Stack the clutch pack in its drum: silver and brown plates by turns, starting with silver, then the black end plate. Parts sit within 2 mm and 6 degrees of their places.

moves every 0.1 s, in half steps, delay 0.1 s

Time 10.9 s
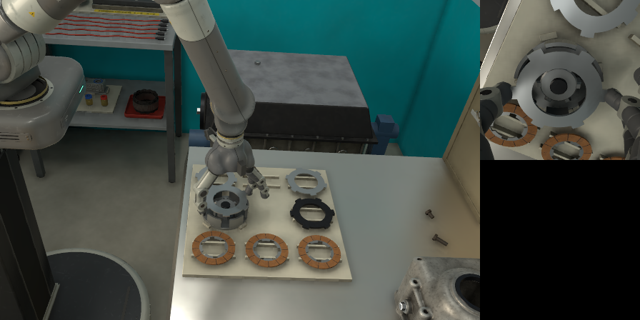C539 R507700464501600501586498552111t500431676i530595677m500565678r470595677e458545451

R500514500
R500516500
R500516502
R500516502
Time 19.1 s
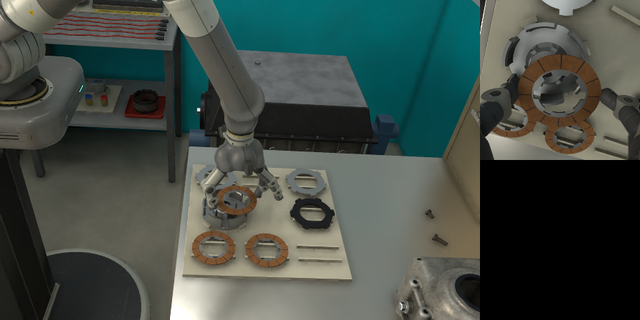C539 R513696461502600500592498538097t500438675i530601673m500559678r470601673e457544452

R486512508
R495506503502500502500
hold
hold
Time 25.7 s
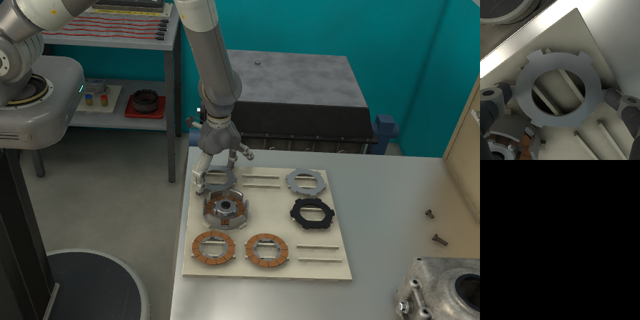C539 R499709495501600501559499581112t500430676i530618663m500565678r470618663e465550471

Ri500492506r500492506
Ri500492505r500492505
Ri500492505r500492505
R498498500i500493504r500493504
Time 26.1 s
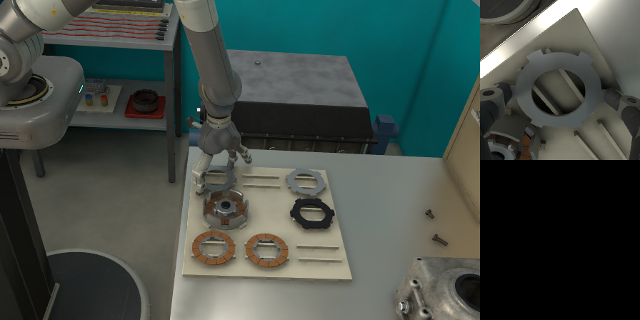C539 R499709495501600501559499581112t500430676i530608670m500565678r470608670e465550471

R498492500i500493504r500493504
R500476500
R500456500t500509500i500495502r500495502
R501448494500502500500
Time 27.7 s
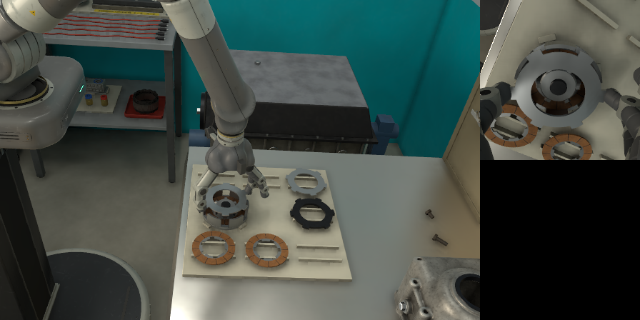C539 R507700464501600501586499551111t500430676i530594677m500564678r470594677e458545452

hold
hold
R500502500498500498500
R500508500499502496500
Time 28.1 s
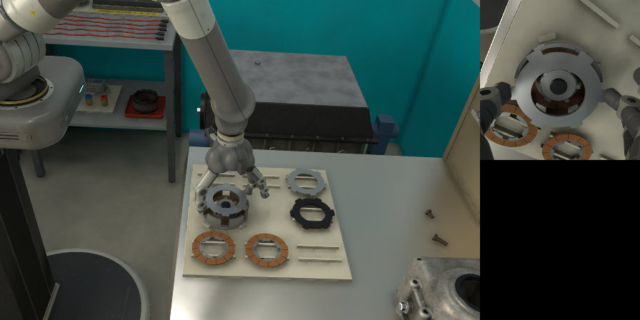C539 R507700464501600500586499551111t500430676i530594677m500564678r470594677e458545452

R500512502
R500514500
R500516500
R498516500
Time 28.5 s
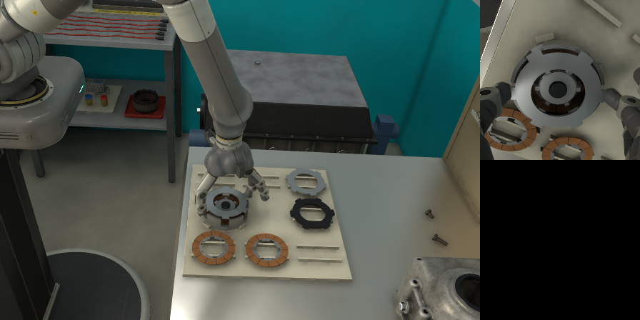C539 R507703464503600500587498550111t500430676i530594677m500564678r470594677e459546453

R500516500
R500516500
R500516500
R500514500t500506501m500491501
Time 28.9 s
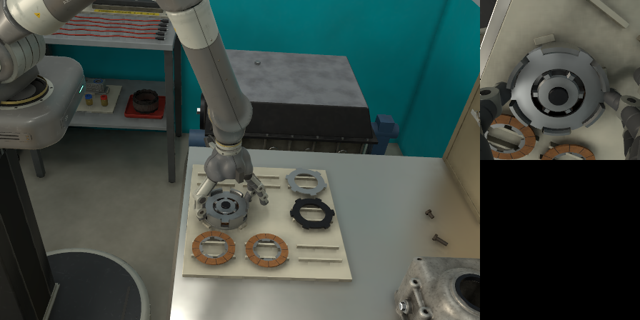C539 R507706464503600500587498550111t500430676i530594677m500564678r470594677e462548454

R500508500t500502500m500497500
Rt500499500m500501500
Rt500498500m500502500
Rt500496500m500503500
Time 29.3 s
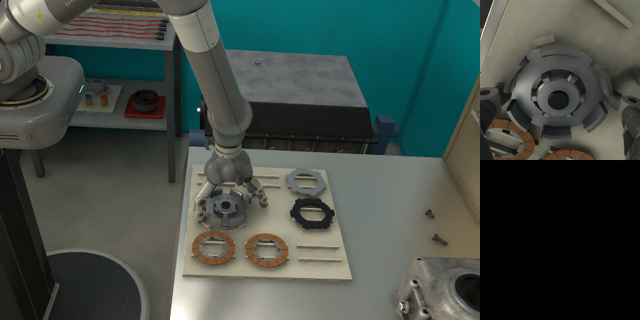C539 R507708464503600500587498550114t500429676i530594677m500566678r470594677e463550454

Rt500497501
hold
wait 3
R500490500
R500476500t500497499i500530480m500496500r500530480
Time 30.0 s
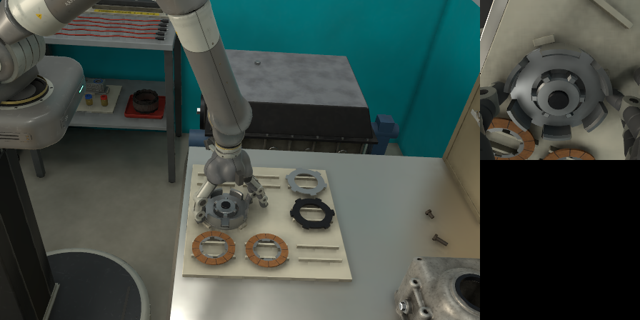C539 R507708464503600500587498550119t500425677i530594677m500568678r470594677e463550454

R500458500t500505499m500495500
R500446498500502500500t500505499m500495500r500524483
R508454487500516500500i500509493
R521470473502536502500t500503500
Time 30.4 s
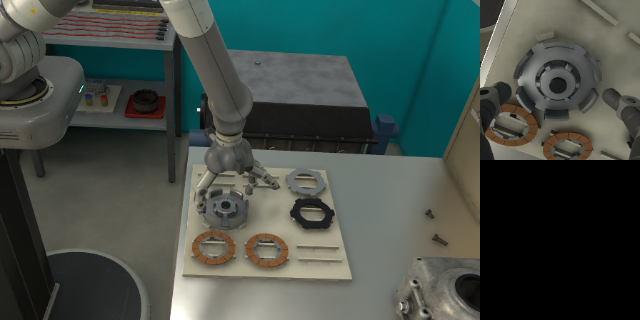C539 R507698464503600500588497548111t500429676i530623658m500563678r470623658e458544453

R537488456502560502500t500503500
R547498442500582500500t500506500
R553500437500592500500t500499500i500498501m500495500r500499501e520522493
R555500433502596500500t500502500i500500501m500499500r500501500e522526492
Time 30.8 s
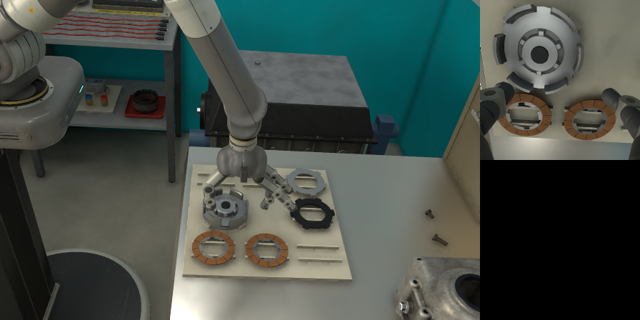C539 R516696453502600499600498498107t500432676i530625657m500562678r470624657e458544453

R554500427502596500500t500502500m500497500r500500501e525530498
R555502433500594500500t500504499m500502500r500501500e526532501
R547512444498580500500i500501500e528534501
R537520454498562498500t500502500e528536501
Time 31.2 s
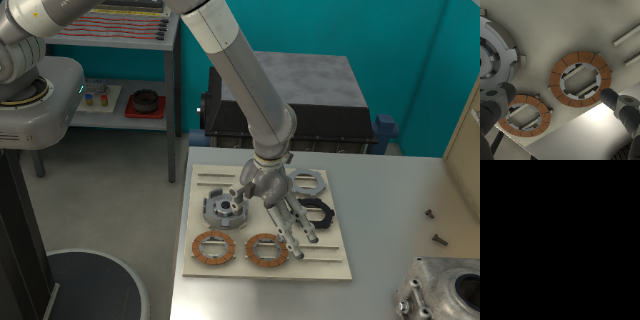C539 R528696438500600499573499432103t500434676i530624657m500561678r470625657e463551451

R522522471500538498500
R508518487500518498500
R501510494
hold
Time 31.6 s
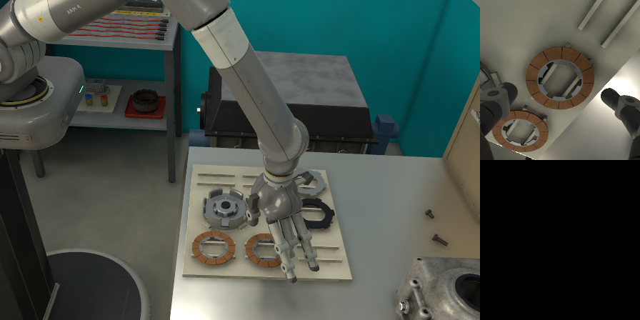C539 R532700433501600499553499415103t500436676i530625657m500562678r470625657e468558451

R500500500
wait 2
R502510502
R502522502
R502530502
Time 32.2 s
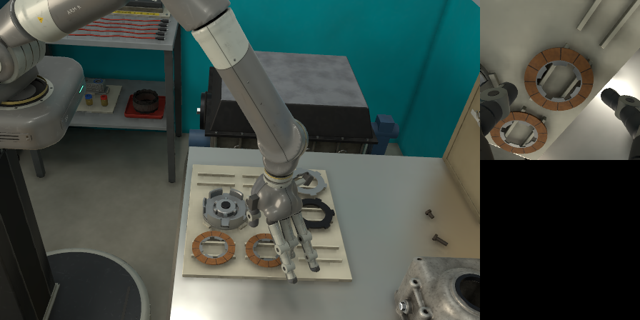C539 R532701433501600499553499415103t500436676i530625657m500562678r470625657e468558451

R500532500
R500530500
R498524500
hold
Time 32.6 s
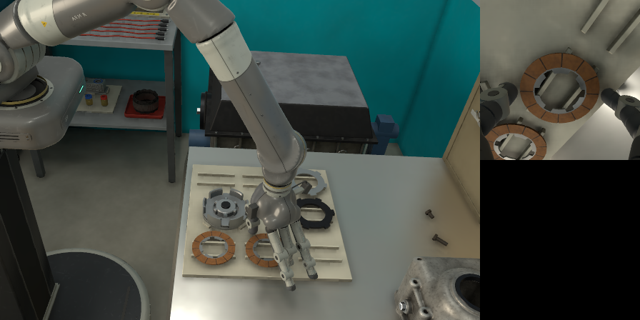C539 R532708433501600499553499415103t500436676i530625657m500562678r470625657e471563450

hold
R500504500
Rt500505500m500495500
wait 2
Rt500505500m500494500
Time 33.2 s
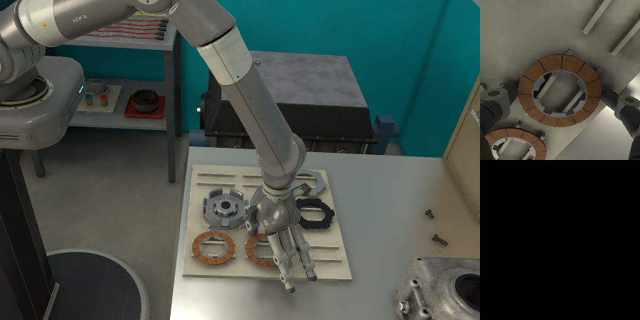C539 R532709433501600499553499415101t500436676i530625657m500561678r470625657e471564450

hold
Rt500500501m500499500
Rt500503500i500498502m500494500r500498502
Rt500505500i500494505m500492500r500493506
Ri500493506
Rt500507500i500493506m500491500r500492506
R500502500i500492506r500492506
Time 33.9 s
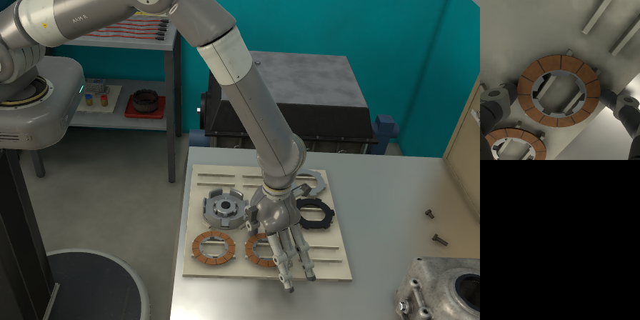C539 R532709433501600499553499415098t500437676i530620661m500558677r470620661e471564450

Ri500492506r500492506
Ri500495504r500492505
Ri500495503r500493505
Ri500497502r500494504
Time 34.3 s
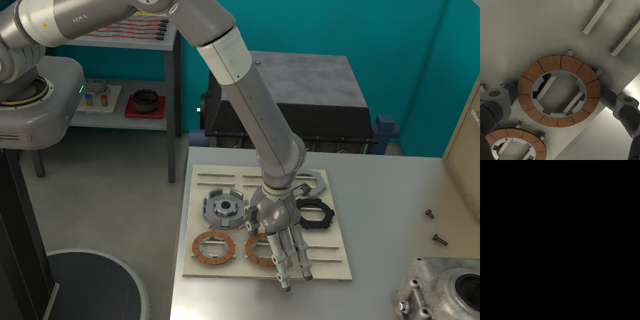C539 R532709433501600499553499415098t500437676i530612667m500558677r470610668e471564450

Ri500499501r500494503
Ri500497501r500498501
R500498498i500499501r500498501
R500490498r500498501
